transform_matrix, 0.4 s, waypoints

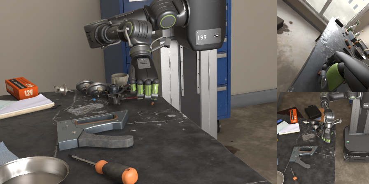R 463 -354 12, -4 1 -100, 98 -19 -5, 0, tips 18 41 97, 22 58 95, 6 50 70, -12 46 63, -26 44 57. Camera 1653 -757 429, -91 28 -30, 31 95 -5
matrix: 0.193 0.980 -0.044 0.463 0.981 -0.193 0.010 -0.354 0.001 -0.045 -0.999 0.012; gripper: 0.000; thumb: 0.018 0.041 0.097; index: 0.022 0.058 0.095; middle: 0.006 0.050 0.070; ring: -0.012 0.046 0.063; little: -0.026 0.044 0.057

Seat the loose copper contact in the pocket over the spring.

matrix: 0.193 0.980 -0.045 0.463 0.981 -0.193 0.010 -0.354 0.001 -0.046 -0.999 0.015; gripper: 0.011; thumb: 0.018 0.033 0.098; index: 0.020 0.067 0.097; middle: 0.006 0.050 0.071; ring: -0.012 0.046 0.064; little: -0.026 0.044 0.058
